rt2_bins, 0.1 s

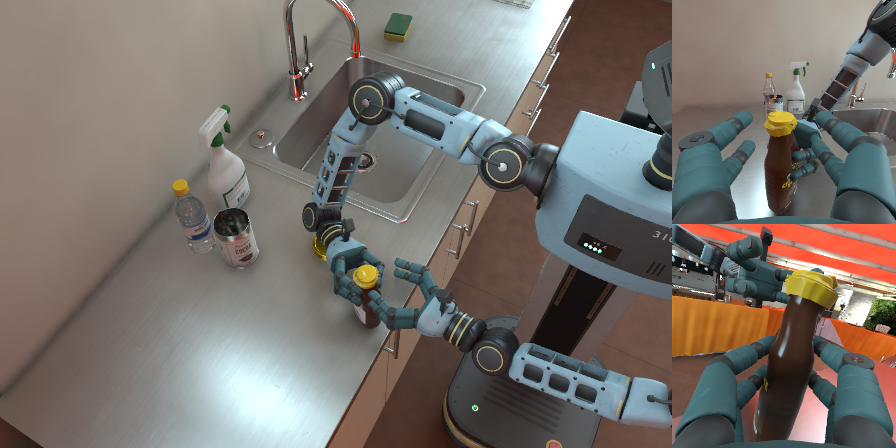R 308 -396 98, 56 82 7, 80 -56 23, 26, tips 19 -13 129, 19 29 133, -19 23 131, -19 -21 131. L 321 -348 179, -14 -99 0, -99 14 0, 65, tips 19 41 131, 19 -41 131, -19 -41 131, -19 41 131. Camera 824 -126 1138, -49 -32 -81, -49 87 -4

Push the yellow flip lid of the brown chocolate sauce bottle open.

0 127 128 127 128 127 139 229 128 128 128 128 128 128 128 128 128 128 128 128 128 128 128 128 128 128 106 128 128 128 128 128 128 128 128 128 128 128 128
